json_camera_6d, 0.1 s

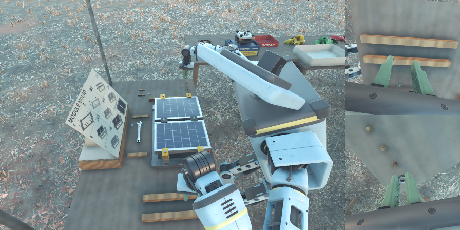R 108 -311 1478, 0 73 68, -96 -19 21, 12. L 71 291 645, -1 73 69, -100 -7 6, 34. Base. Camera 1643, 0 -73 -69
{"right": {"position": [0.108, -0.311, 1.478], "rotation": [-0.279, 0.654, -0.703, -0.960, -0.186, 0.207], "gripper": 0.012}, "left": {"position": [0.071, 0.291, 0.645], "rotation": [-0.095, 0.685, -0.722, -0.995, -0.070, 0.064], "gripper": 0.034}, "base": [0.000, 0.000, 0.000]}

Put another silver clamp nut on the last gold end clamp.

{"right": {"position": [0.102, -0.296, 1.429], "rotation": [-0.145, 0.673, -0.725, -0.989, -0.095, 0.110], "gripper": 0.000}, "left": {"position": [0.071, 0.291, 0.645], "rotation": [-0.093, 0.684, -0.724, -0.996, -0.069, 0.063], "gripper": 0.034}, "base": [0.000, 0.000, 0.000]}
